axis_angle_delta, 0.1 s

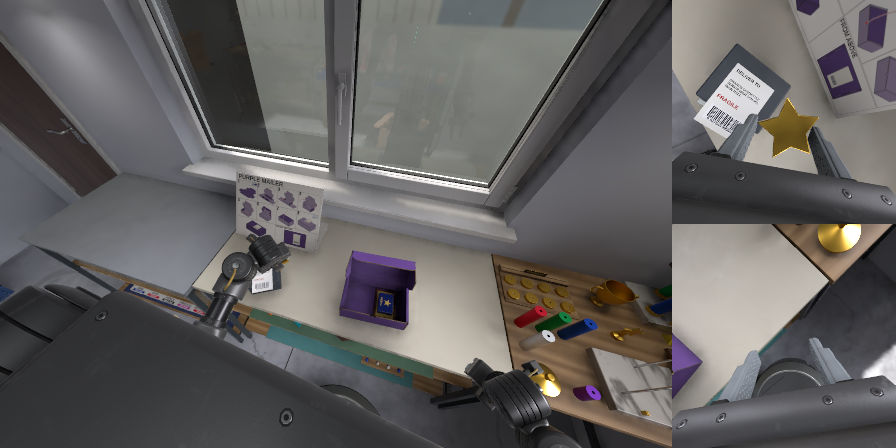R 345 -301 147, 32 -17 -93, -47 -88 0, 64. L 459 394 157, 35 25 -90, 82 -54 16, 66. Base. Camera 124 28 863, 62 24 -74, 36 -93 0

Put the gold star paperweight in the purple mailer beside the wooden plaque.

right position: 0.0 0.0 0.0
left position: -1.9 -6.9 0.3; rotation: -0.33 -0.02 -0.94 4.8; gripper: 6.0
base: 0.0 0.0 0.0
